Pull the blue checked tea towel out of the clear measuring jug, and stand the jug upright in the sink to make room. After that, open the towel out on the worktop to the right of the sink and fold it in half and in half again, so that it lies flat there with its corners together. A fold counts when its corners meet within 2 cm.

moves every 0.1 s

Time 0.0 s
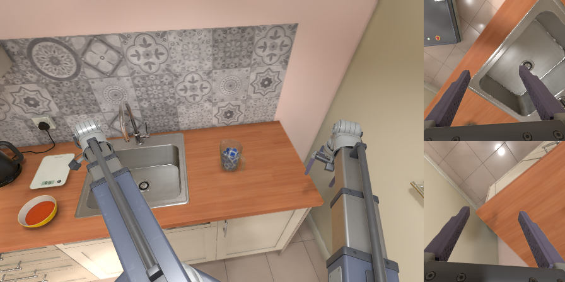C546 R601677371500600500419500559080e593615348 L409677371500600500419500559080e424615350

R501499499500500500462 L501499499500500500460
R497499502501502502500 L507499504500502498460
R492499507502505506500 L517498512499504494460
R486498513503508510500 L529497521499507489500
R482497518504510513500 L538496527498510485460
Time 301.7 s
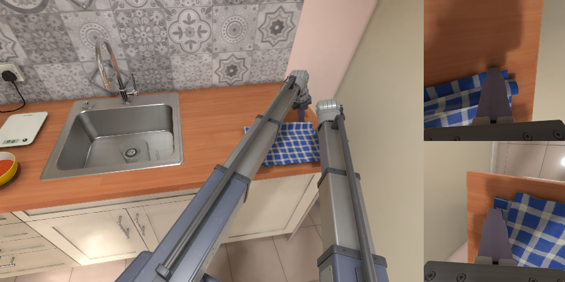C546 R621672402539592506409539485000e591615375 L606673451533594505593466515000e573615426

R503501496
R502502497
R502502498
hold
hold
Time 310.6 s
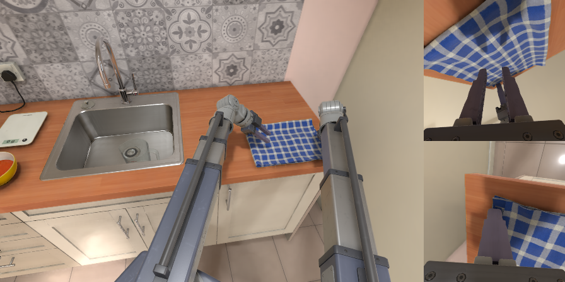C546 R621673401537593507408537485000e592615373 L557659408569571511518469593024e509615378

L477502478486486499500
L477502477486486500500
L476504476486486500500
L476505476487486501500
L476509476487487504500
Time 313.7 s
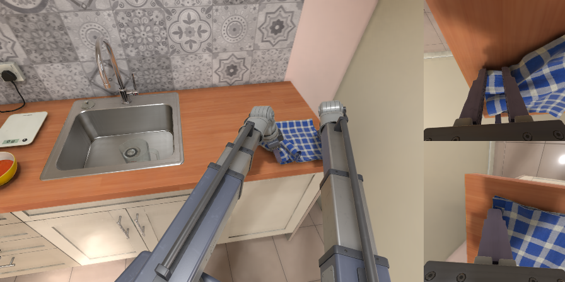C546 R621673401537593507408537485000e592615373 L567671394541591507484500599024e530615367

L522500504
L521500504
L521500504
L521500504
L518500503
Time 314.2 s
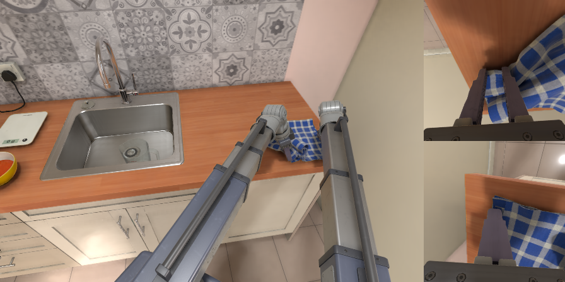C546 R621673401537593507408537485000e592615373 L578671395541591507484500599024e539615370

L513500502
L507500501
hold
hold
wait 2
R503498498501500497528
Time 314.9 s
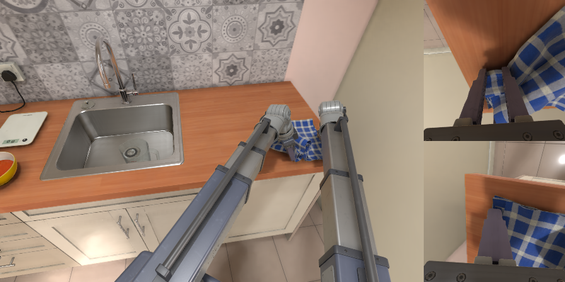C546 R621672401537593507408537485000e592615373 L580671396541591507484500599024e542615370

R503494498503500493500
R501489498508499490500
R497486499512498491500
R494488498515496496500
R494492498516496502500
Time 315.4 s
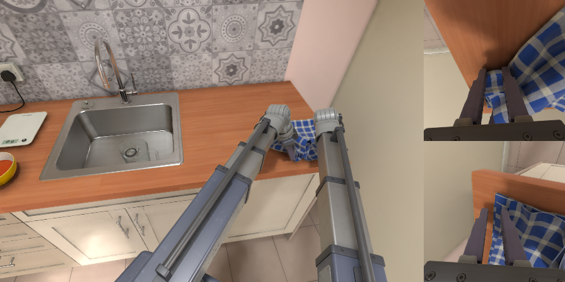C546 R620668400546585525413549491024e585615362 L580672395541591507484500599024e541615370

R494496497516495507500
R493497498515495510500
R492498498513495512500
R492499497510495514500
R492501497508495516500
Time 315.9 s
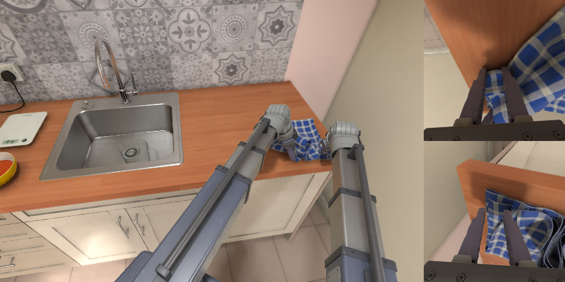C546 R616668399526585547406533493028e591615347 L580672395541591507484500599024e541615370

R491501497506495517500
R490502498503495517500
R490502498501495517500
R492502498499496514500
R493501498499497511500
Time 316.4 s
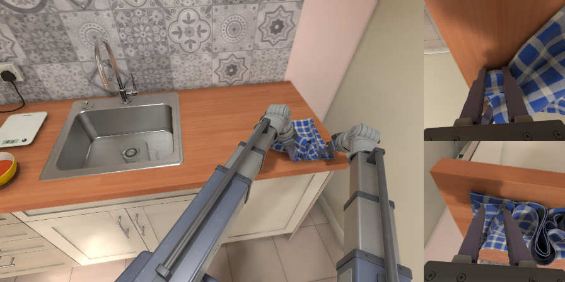C546 R612669398499586550401506486028e602615343 L580672395541591507484500599024e541615370

R495500498499498506500
hold
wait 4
R499499498
hold
R499499498
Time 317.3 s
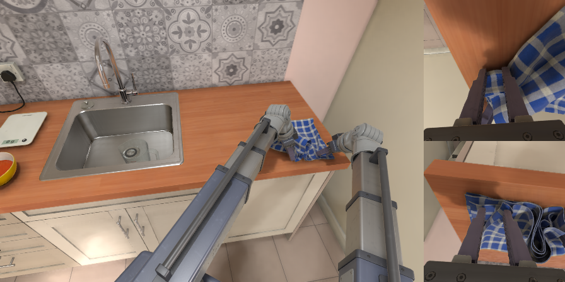C546 R611669397495587550401503485028e604615343 L580672395541591507484500599024e541615370

hold
hold
R503499500
R505499500
R508499501
R510499501
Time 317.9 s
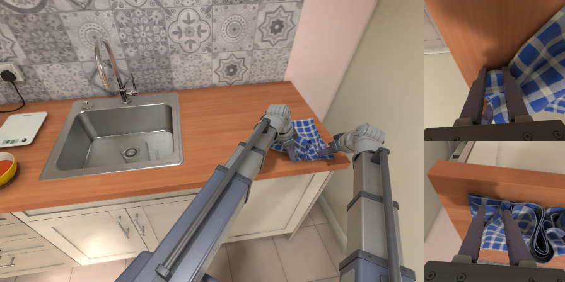C546 R612669397495587550401503485028e605615343 L580672395541591507484500599024e541615370

R511500501
R510500501499500500500
R508500501
R506500501499500500500
R503500500
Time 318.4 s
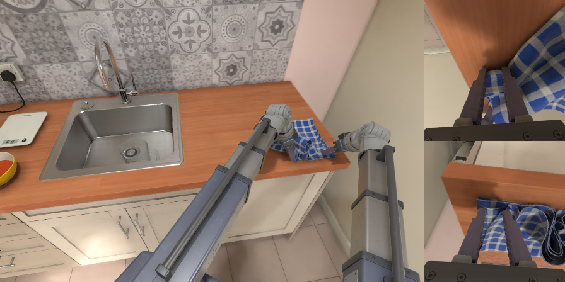C546 R617669398495587548401502485028e609615345 L580672395541591507484500599024e541615370

hold
R500499499
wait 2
R503499500
R506499500
R509500501499500500500
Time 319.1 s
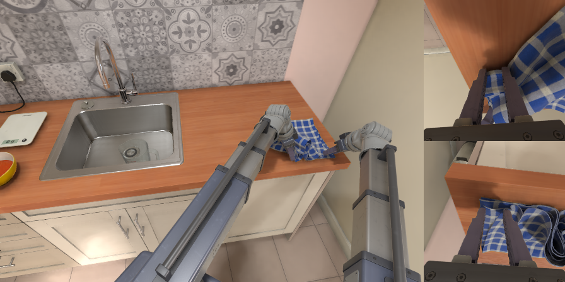C546 R618670398495587548401502485028e611615346 L580672395541591507484500599024e541615370

R510500501
R512500502
R511500501
R509500501499500499500
R506500500
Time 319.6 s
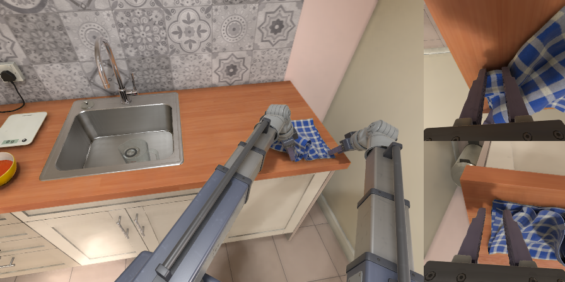C546 R624670399495588547401503485028e615615348 L580672395541591507484500599024e541615370

R504499500500500500500
hold
hold
hold
R496495499504500501490
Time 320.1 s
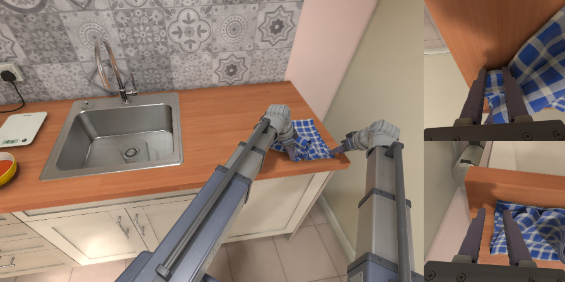C546 R625670399495588547401502485028e616615348 L580672395541591507484500599024e541615370

R493491498507500501500
R488490496508500501500
R483491495507500502500
R480495495
R480499496500500501500
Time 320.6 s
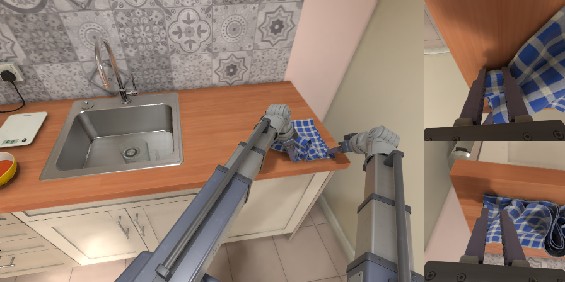C546 R618667398493583555401501485018e611615341 L580672395541591507484500599024e541615370

R484506497494499501500
R490512497489499500500
R496512499488500500500
R498509499490500499500
hold
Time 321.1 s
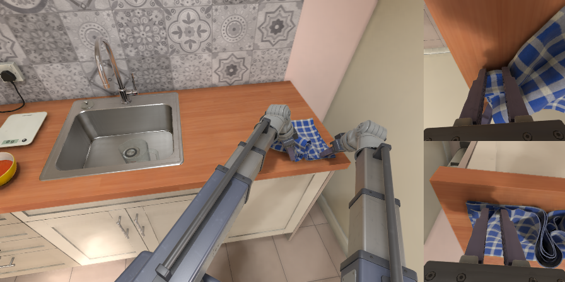C546 R613671397492590542401499484018e607615347 L580672395541591507484500599024e541615370

R500501499498500500500
hold
hold
R500499500500500500491
R500499500500500500491
R500499500500500500491
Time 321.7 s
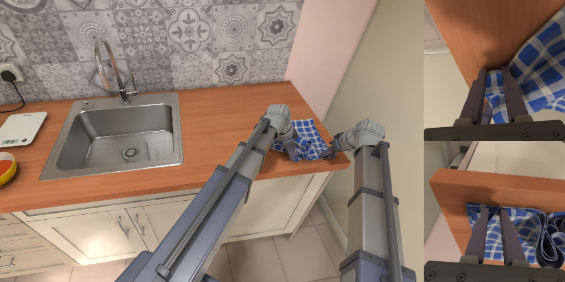C546 R613672397492591540401499484018e608615349 L580672395541591507484500599024e541615370

hold
R500499499500500500495
hold
hold
hold
hold
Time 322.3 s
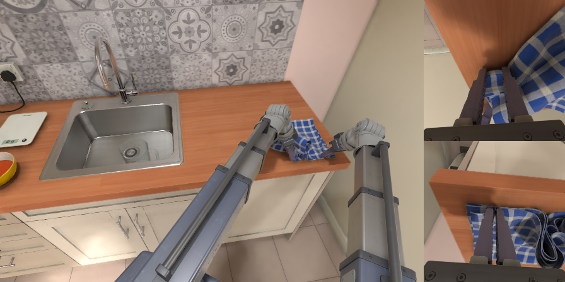C546 R613672397492591540401499484002e608615349 L580672395541591507484500599024e541615370

hold
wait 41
R501497500503500500500
R502494500505500501500
R502493499506500501500
R502494500505500501500
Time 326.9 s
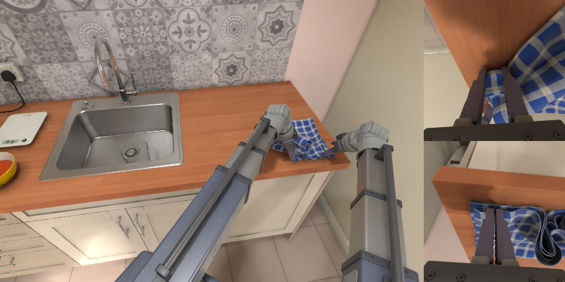C546 R614670397492589545401499484002e608615346 L580672395541591507484500599024e541615370

R501496500
hold
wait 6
R502497500502500501500
R504496500503500501500
R507496500503500500500
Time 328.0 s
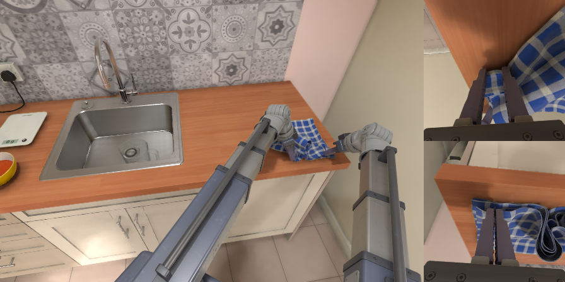C546 R615669397490587549401498484002e610615344 L580672395541591507484500599024e541615370

R509496500502500500500
R510497501
R510498501
R508499501
R506499500
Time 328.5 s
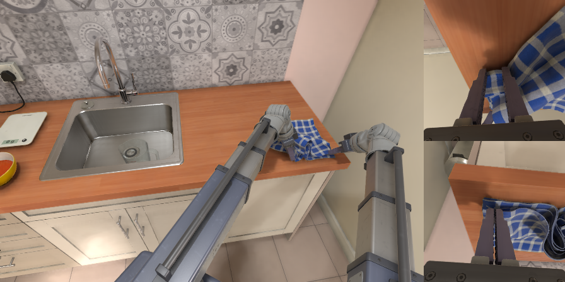C546 R620668398490586551401498484002e614615344 L580672395541591507484500599024e541615370

hold
hold
hold
R500499502
R499500505499500500500
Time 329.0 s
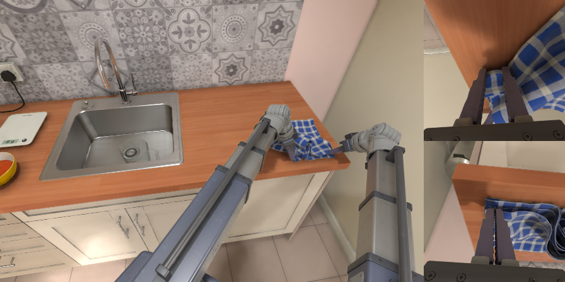C546 R621669398490586550401498484002e615615344 L580672395541591507484500599024e541615370

R499502508498500499500
R498503509496500499500
R498506507493500499500
R499508504491500498500
R500508501491500498500
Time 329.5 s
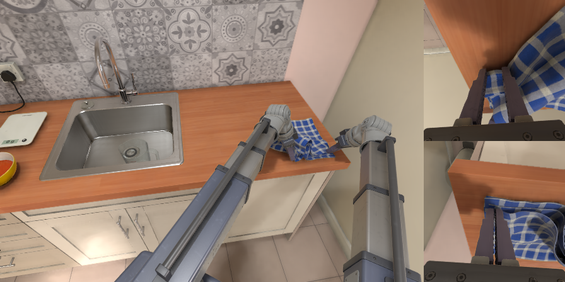C546 R620672402492591541401499484002e614615353 L580672395541591507484500599024e541615370

R500506500492500499500
R500503499495500499500 L497499499
L494499499
L490500499
L488500499
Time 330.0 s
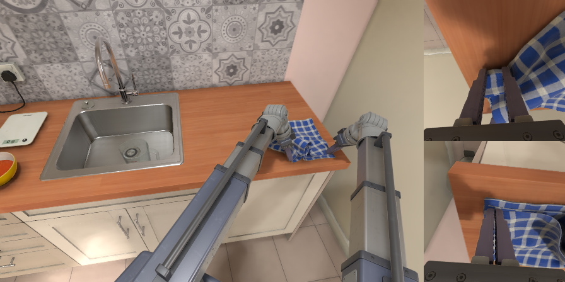C546 R620673402494593536401499484002e614615357 L577671395541591507484500599024e540615370

L487500498
L487500498
L490500498
L493500499
L497500500
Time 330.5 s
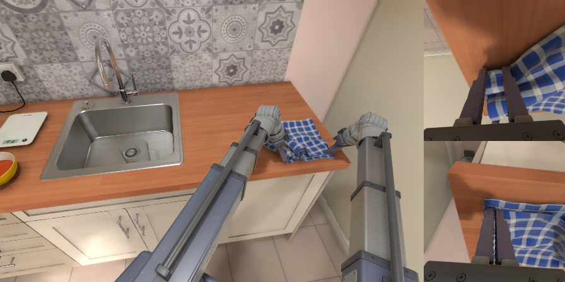C546 R620673402494593536401499484002e614615357 L572671394541591507484500599024e534615368

hold
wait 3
L497500500
L492500499
L488500498
L486500498
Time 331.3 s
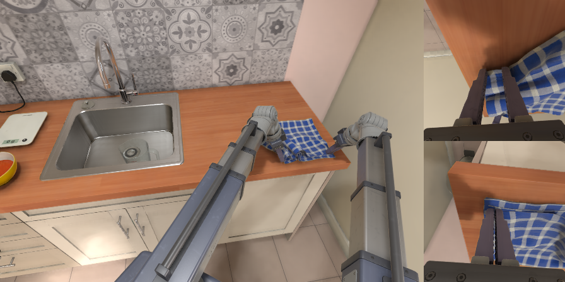C546 R620673402494593536401499484002e614615357 L569671394541591507484500599024e532615368

L484500498
L483500498
L484500498
L484500498
L484500498
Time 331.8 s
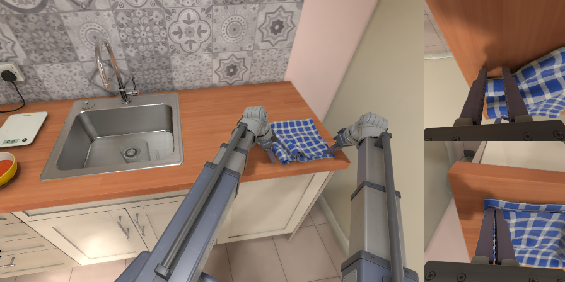C546 R620673402494593536401499484002e614615357 L560671393541591507484500599024e524615366

L484500498
L484500498
L484500498
L484500498
L484500498
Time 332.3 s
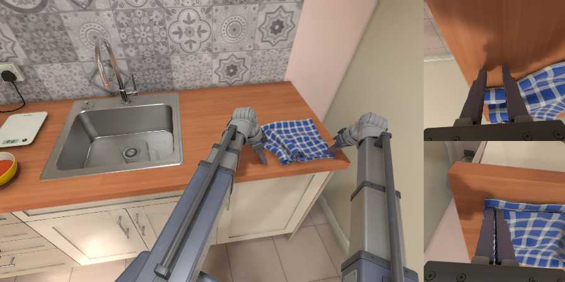C546 R620673402494593536401499484002e614615357 L552671391541591507484500599024e517615364

L485500498
L485500498
L484500498
L485500498
L488500498
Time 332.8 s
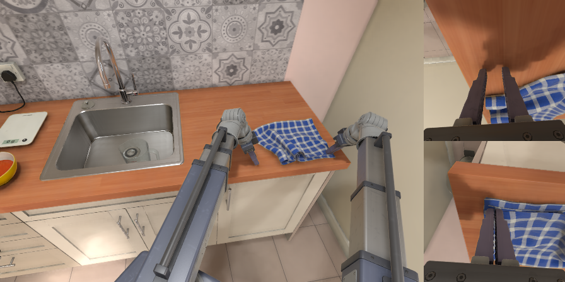C546 R620673402494593536401499484002e614615357 L543671390541591507484500599024e510615362

L491500499
hold
hold
hold
hold
hold
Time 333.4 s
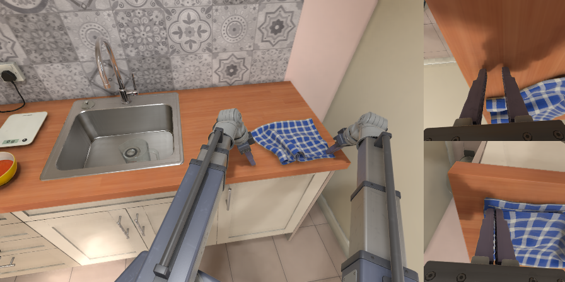C546 R620673402494593536401499484002e614615357 L541671390541591507484500599024e508615361

L510496502500500496500
L520492503501500492500
L530488505502500488500
L535485506502500487500
L539484507502500487500
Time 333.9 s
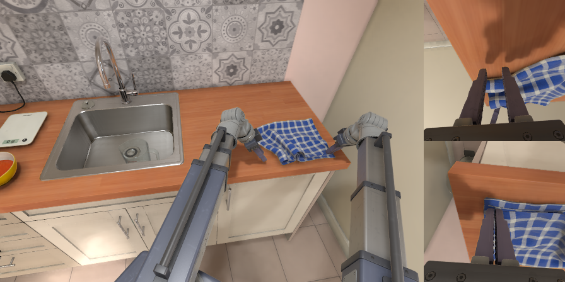C546 R620673402494593536401499484002e614615357 L551667391554584509484500599024e510615362

L539486506502500489500
L539489506501500492500
L537495506
L532505505499500504500
L524514503498500511500
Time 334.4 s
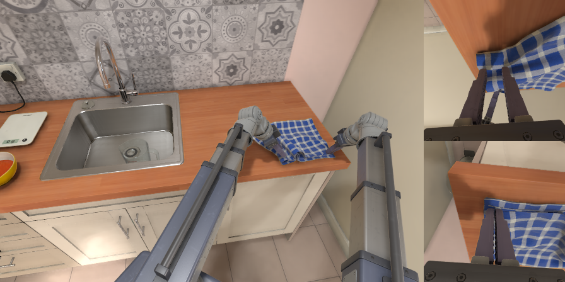C546 R620673402494593536401500484002e614615357 L571665394559580509484500599024e522615365

L514519502498500516500
L506520501497500518500
L502516501498500516500
L500511501498500512500
L495506500
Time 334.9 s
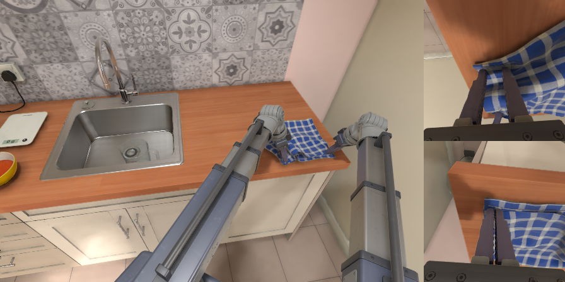C546 R620673402494593536401499484002e614615357 L573672395538593506484500599024e537615369

L491502499
L485501498500500501500
R500501500 L481501498
L480501498
L480501497
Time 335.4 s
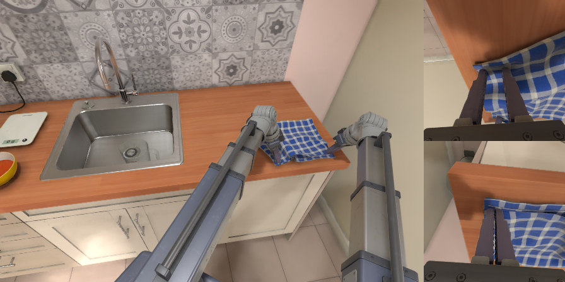C546 R620673402494593536401499484002e614615357 L566673394537593506484500599024e532615368

L479501497
L479501498
L480501498
L480501498
L483501498
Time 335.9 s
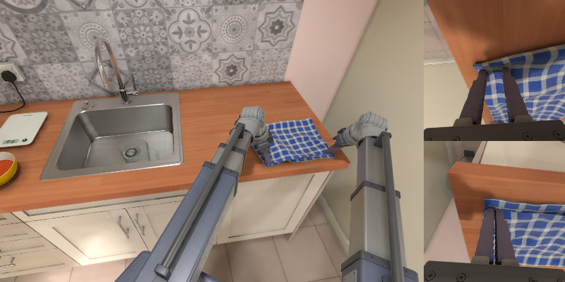C546 R620673402494593536401499484002e614615358 L556672392537593506484500599024e523615366

L488501499
L493501500
hold
hold
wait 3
L501499500500500498500
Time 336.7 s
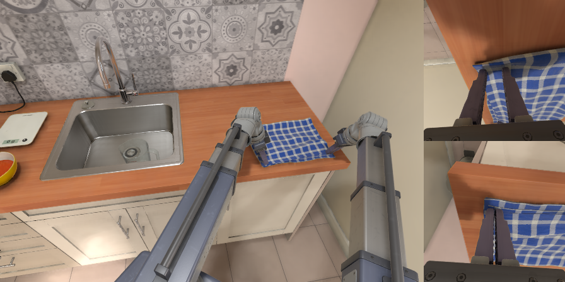C546 R620673402494593536401499484002e614615357 L554672392537593506484500599024e521615365

L502496501501500495500
L502492501501500491500
L502490501502500489500
L501490501502500490500
L500492500501500493500
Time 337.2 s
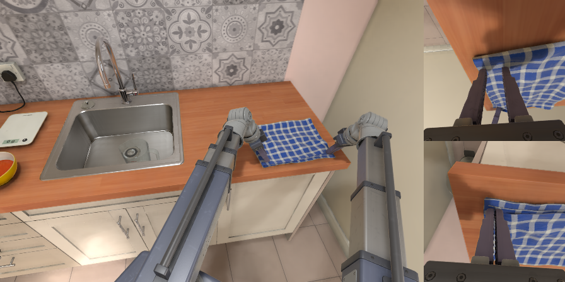C546 R621673402494593536401500484002e614615357 L554668392551586508484500599024e515615363

L497491501501500492500
L493489501501500491500
L485487500502500490500
L478486500502500490500
L473488500501500491500
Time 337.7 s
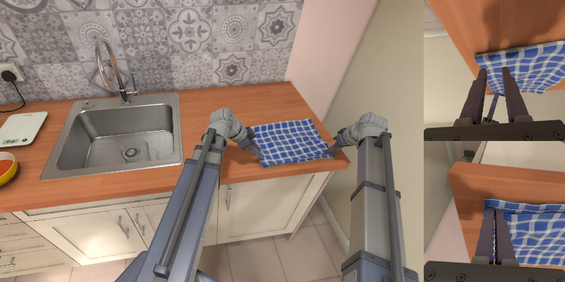C546 R620673402494593536401499484002e614615357 L547662391564576510484500599024e503615361

L472490500501500493500
L472493500501500495500
L473494500501500496500
L478495500500500497500
L484496500500500498500
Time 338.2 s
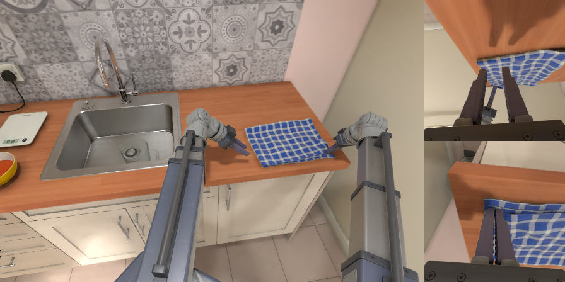C546 R621673402494593536401499484002e614615357 L533659391570571511484500599024e489615359

L492498501
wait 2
L501500500
hold
R500499500501500501500
R500496499505500502500 L501500501
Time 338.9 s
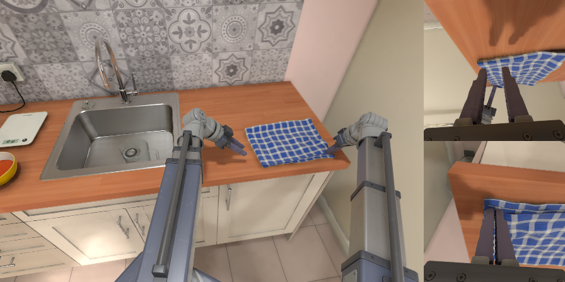C546 R620673402494593537401499484002e614615357 L532659391570570511484500599024e486615359

R500493497508500502500
R500491494509500502500
R501492491506500501500
R502496489
R502500490499500500500
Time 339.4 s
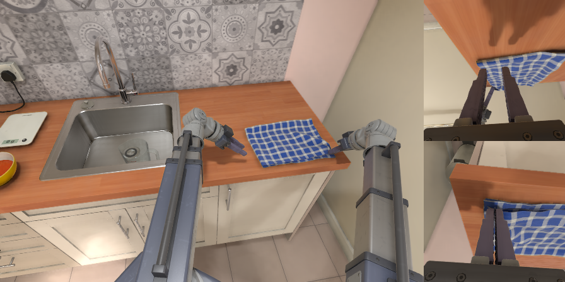C546 R620670399491588546401499484002e614615348 L532659391570570511484500599024e486615359

R501503493496500499500
R501504496495500499511
hold
hold
hold
